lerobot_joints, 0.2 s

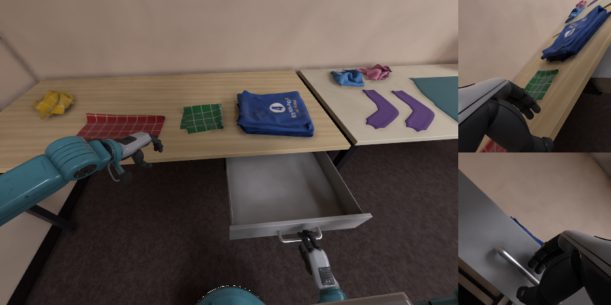R joints 17 49 -102 94 -82 -94 136, 291 -265 696, 77 -1 -64, 64 -1 77, 34, tips 15 23 124, 21 71 126, 4 71 125. L joints 50 55 -53 117 38 -50 35, 539 198 902, 24 -11 -96, -88 40 -26, 43, tips 15 -18 124, 21 -76 126, 4 -76 125. Torso joints 278. Base. Head -6 49. Camera 158 -8 1330, 66 -7 -75, -10 -99 0
{"right_j1.pos": 17.0, "right_j2.pos": 49.2, "right_j3.pos": -101.7, "right_j4.pos": 94.2, "right_j5.pos": -82.5, "right_j6.pos": -94.2, "right_j7.pos": 136.0, "right_grip.pos": 35, "right_thumb_x.pos": 15.5, "right_thumb_y.pos": 22.6, "right_thumb_z.pos": 124.3, "right_index_x.pos": 20.9, "right_index_y.pos": 71.4, "right_index_z.pos": 125.5, "right_middle_x.pos": 4.0, "right_middle_y.pos": 71.4, "right_middle_z.pos": 125.0, "left_j1.pos": 50.2, "left_j2.pos": 55.5, "left_j3.pos": -53.2, "left_j4.pos": 116.6, "left_j5.pos": 37.8, "left_j6.pos": -50.1, "left_j7.pos": 35.2, "left_grip.pos": 45, "left_thumb_x.pos": 14.5, "left_thumb_y.pos": -18.3, "left_thumb_z.pos": 124.4, "left_index_x.pos": 21.4, "left_index_y.pos": -76.2, "left_index_z.pos": 125.7, "left_middle_x.pos": 3.9, "left_middle_y.pos": -76.2, "left_middle_z.pos": 125.5, "t1.pos": 277.8, "forward.pos": 0.0, "left.pos": 0.0, "turn_left.pos": 0.0, "pan.pos": -5.7, "tilt.pos": 48.7}

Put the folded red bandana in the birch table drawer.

{"right_j1.pos": 16.5, "right_j2.pos": 50.3, "right_j3.pos": -102.0, "right_j4.pos": 96.2, "right_j5.pos": -83.2, "right_j6.pos": -94.9, "right_j7.pos": 135.0, "right_grip.pos": 35, "right_thumb_x.pos": 15.6, "right_thumb_y.pos": 22.4, "right_thumb_z.pos": 124.2, "right_index_x.pos": 20.9, "right_index_y.pos": 71.4, "right_index_z.pos": 125.5, "right_middle_x.pos": 4.0, "right_middle_y.pos": 71.5, "right_middle_z.pos": 124.9, "left_j1.pos": 50.8, "left_j2.pos": 55.4, "left_j3.pos": -53.5, "left_j4.pos": 116.3, "left_j5.pos": 39.0, "left_j6.pos": -50.2, "left_j7.pos": 34.3, "left_grip.pos": 45, "left_thumb_x.pos": 14.6, "left_thumb_y.pos": -18.3, "left_thumb_z.pos": 124.4, "left_index_x.pos": 21.3, "left_index_y.pos": -75.5, "left_index_z.pos": 125.6, "left_middle_x.pos": 4.0, "left_middle_y.pos": -75.4, "left_middle_z.pos": 125.4, "t1.pos": 277.8, "forward.pos": 0.1, "left.pos": 0.1, "turn_left.pos": 0.0, "pan.pos": -5.8, "tilt.pos": 48.7}
